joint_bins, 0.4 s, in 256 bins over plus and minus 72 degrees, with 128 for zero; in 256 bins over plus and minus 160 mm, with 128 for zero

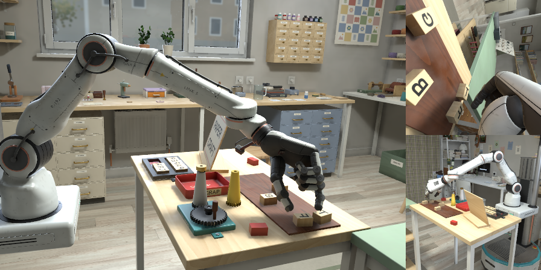R joints 15 32 85 -76 37 17, 754 -336 65, -10 -70 -71, 99 -13 -1, 34, tips 21 28 176, 22 105 178, 8 61 105, -14 57 94, -30 56 85. Torso joints 346. Camera 283 -1052 435, 26 93 -24, 96 -26 3

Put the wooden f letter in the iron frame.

128 128 128 128 128 128 63 128 128 128 128 128 128 128 128 128 128 128 128 128 128 128 128
